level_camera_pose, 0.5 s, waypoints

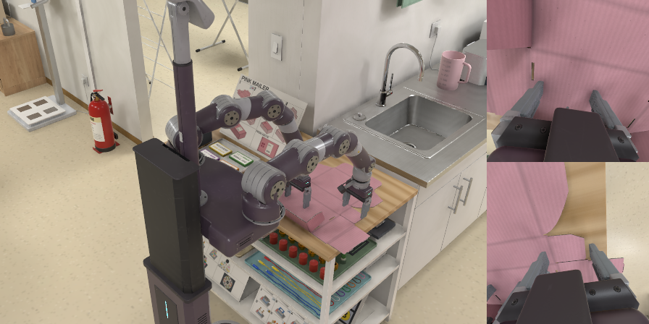R 417 1356 1651, -5 100 4, 65 6 -76, 80. L 201 1378 1743, 0 100 0, 66 0 -75, 92. Base. Camera 1393, -1 57 82, 100 1 0
R604839663495600504565506424080 L550845686500600500566500425092 B500500500

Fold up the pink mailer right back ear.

R604846663495600504565506424080 L550846686501600500566500425092
